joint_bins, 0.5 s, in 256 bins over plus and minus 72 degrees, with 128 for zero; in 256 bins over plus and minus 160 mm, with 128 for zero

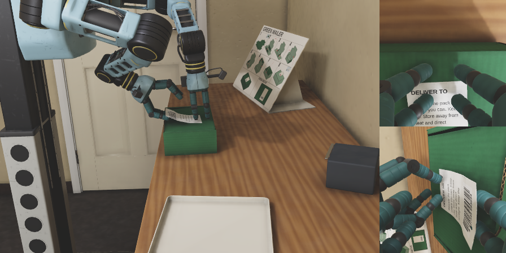R joints 76 10 -127 127 9 -107 -51, 358 -25 128, 83 2 -56, -56 -1 -83, 61, tips 19 -39 131, 19 39 131, -19 39 131, -19 -38 131. L joints 86 8 -110 86 -98 68 -8, 448 -22 98, 8 0 -100, 3 -100 0, 21, tips 18 19 132, 19 -19 132, -19 -18 131, -19 17 131. Torso joints 790. Base. Camera 460 -1335 534, -4 94 -34, 100 2 -5

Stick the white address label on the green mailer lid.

130 130 129 125 129 133 126 141 128 128 128 128 128 128 128 128 129 128 128 128 129 128 127 128 125 127 130 46 128 127 128 128 128 128 128 128 128 128 128 128 128 128 128 128
